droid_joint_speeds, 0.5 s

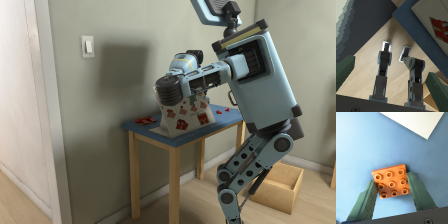R joints 94 94 -113 128 59 -55 -52, 258 -438 15, 1 0 -100, 99 11 1, 47. L joints 95 28 -67 143 88 -112 110, 279 107 228, 0 0 -100, 0 -100 0, 110. Torso joints 411. Base. Camera 193 1333 492, 17 -95 -26, -99 -17 1

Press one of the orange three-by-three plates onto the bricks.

[0.10, -0.38, 0.25, -0.31, 0.33, -0.22, 0.16, 0.67, 0.00, 0.00, 0.00, 0.00, 0.00, 0.00, 0.00, 0.00, 0.000, 0.000, 0.000, 0.000]
